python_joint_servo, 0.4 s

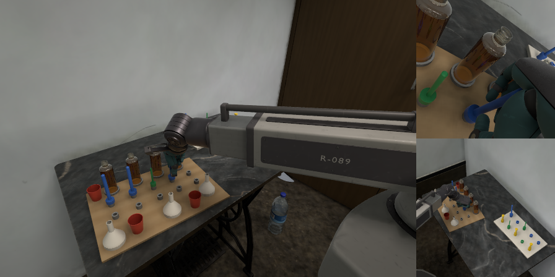R joints -38 83 71 -27 -60 52, 584 339 51, -5 0 -100, 99 -11 -5, 5, tips 17 30 104, 18 65 105, 7 36 87, -8 31 78, -18 32 70. Torso joints 561. Base. Camera 14 493 499, 78 -40 -48, -45 -89 1
arm.servo_j([-0.657, 1.455, 0.071, -0.463, -1.054, 0.914])
arm.gripper.move(0.005)
arm.move_thumb(0.017, 0.030, 0.104)
arm.move_index(0.018, 0.065, 0.105)
arm.move_middle(0.007, 0.036, 0.087)
arm.move_ring(-0.008, 0.031, 0.078)
arm.move_little(-0.018, 0.032, 0.070)
torso.move(0.561)
base.move(0.000, 0.000, 0.000)

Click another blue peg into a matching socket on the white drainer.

arm.gripper.move(0.000)
arm.move_thumb(0.017, 0.035, 0.104)
arm.move_index(0.018, 0.061, 0.105)
arm.move_middle(0.006, 0.036, 0.087)
arm.move_ring(-0.009, 0.031, 0.077)
arm.move_little(-0.018, 0.033, 0.071)
